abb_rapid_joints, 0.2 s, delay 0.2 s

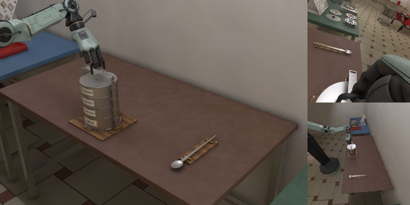R joints -36 60 38 -36 -102 112, 742 323 299, 18 8 -98, 20 -98 -4, 0, tips 19 51 147, 30 63 149, 8 61 149, -13 52 68. Torso joints 753. Base. Camera 591 -1286 999, 21 84 -49, 97 -25 -2
MoveAbsJ [-36.1,59.8,38.1,-36.5,-101.6,111.9], vmax, fine, tool0;
g_MoveTo 0.0;
Set_thumb [19.5,50.9,146.9];
Set_index [30.3,63.3,149.0];
Set_middle [7.7,61.5,148.8];
Set_ring [-13.3,51.8,67.8];
Set_torso [753.1];
Set_base [0.0,0.0,0.0];

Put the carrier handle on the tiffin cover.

MoveAbsJ [-36.1,59.6,37.3,-36.3,-100.8,112.4], vmax, fine, tool0;
Set_thumb [20.4,58.4,144.2];
Set_index [29.5,60.2,148.4];
Set_middle [7.6,58.6,146.9];
Set_ring [-13.3,51.4,67.7];
